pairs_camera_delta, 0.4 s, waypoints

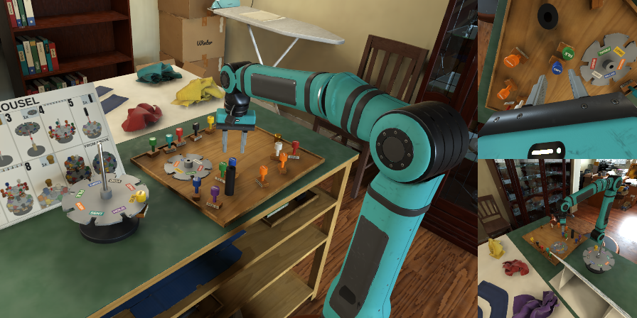R -16 -33 1174, -7 85 53, -100 -4 -7, 42. Camera 1523, 7 -85 -53

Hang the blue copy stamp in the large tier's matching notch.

position x=-4 y=+35 z=+22
